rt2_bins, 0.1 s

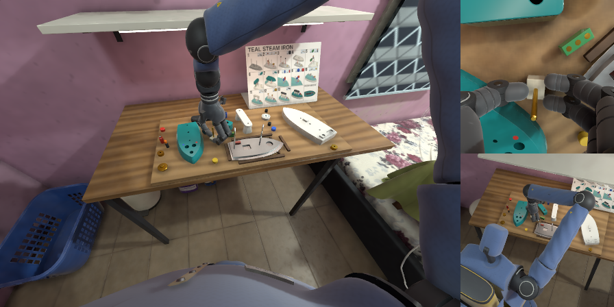R 619 94 32, 0 0 -100, -58 -82 0, 18, tips 0 -22 158, 15 18 160, -15 19 160. Base. Head 3 48. Camera 134 1 479, 67 3 -75, 5 -100 0

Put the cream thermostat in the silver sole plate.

0 128 128 130 128 128 128 252 128 128 128 128 128 128 128 128 128 128 128 128 128 128
